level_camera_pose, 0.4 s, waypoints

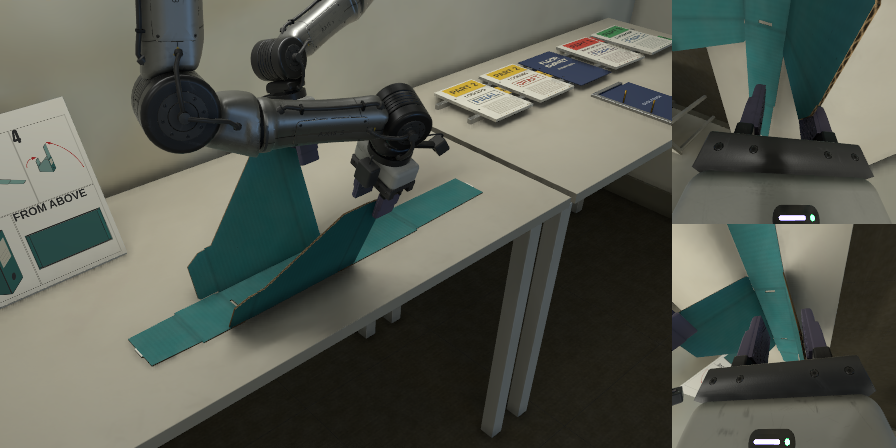R 63 612 988, -19 95 23, 61 30 -73, 41. L -64 612 1136, 19 95 -22, -62 30 73, 43. Base. Camera 781, 0 56 83, 100 0 0
R516653497481595523561530427041 L484653534519595478438530573043 B500500500

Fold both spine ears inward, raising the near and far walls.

R512652501487598514566519427001 L488652530511598486439518577000
